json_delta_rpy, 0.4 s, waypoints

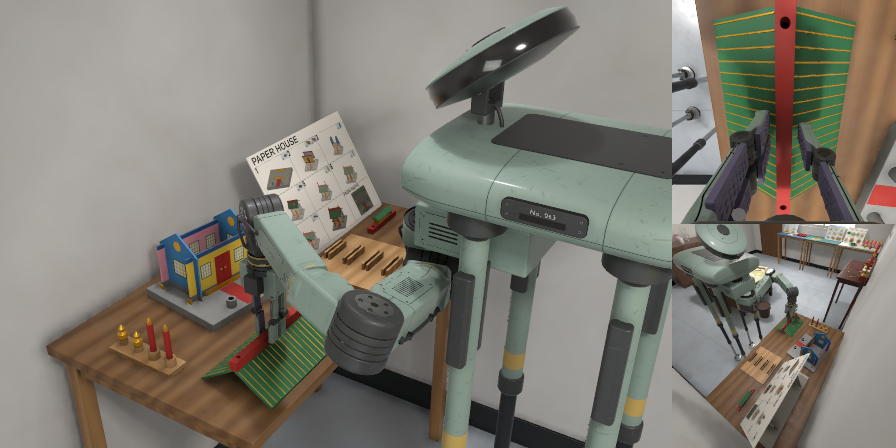R 491 185 87, 0 0 -100, 100 6 0, 28. Base. Camera -272 1043 893, 51 -73 -45, -82 -57 -1

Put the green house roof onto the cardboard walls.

{"arm": {"position": {"x": -0.5, "y": -0.7, "z": -13.5}, "rotation": {"roll": 0.1, "pitch": 0.1, "yaw": -0.2}}, "base": {"forward": -0.1, "left": 0.0, "turn_left": 0.0}}
